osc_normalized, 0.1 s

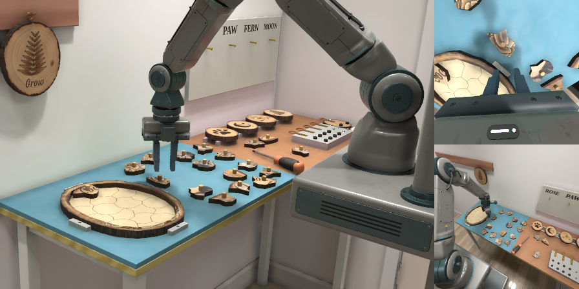R 539 163 849, 0 0 -100, -68 -74 0, 28. Base. Camera -277 1208 1331, 51 -80 -30, -83 -55 6

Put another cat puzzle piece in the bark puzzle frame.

[-0.090, -0.117, 0.000, 0.000, 0.000, 0.000, 0.48, 0.000, 0.000, 0.000]
